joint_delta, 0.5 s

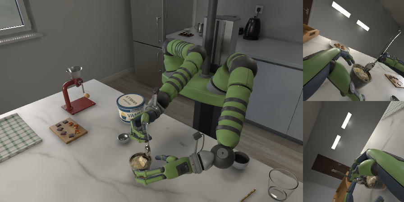R joints -65 95 -73 67 17 -21 143, 833 298 163, 54 84 1, 83 -54 -11, 0, tips 14 36 146, 23 45 143, 6 47 144. L joints 18 58 -10 57 81 56 -52, 857 325 63, 16 -88 -45, -98 -10 -14, 99, tips 15 16 143, 23 -98 144, 6 -98 144. Torso joints 524. Camera 1239 728 661, -61 -60 -52, -69 72 -3

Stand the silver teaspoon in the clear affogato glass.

Rt502512499i498493497m500496498 L535493494440519577657499t500500500i500500500m500500500
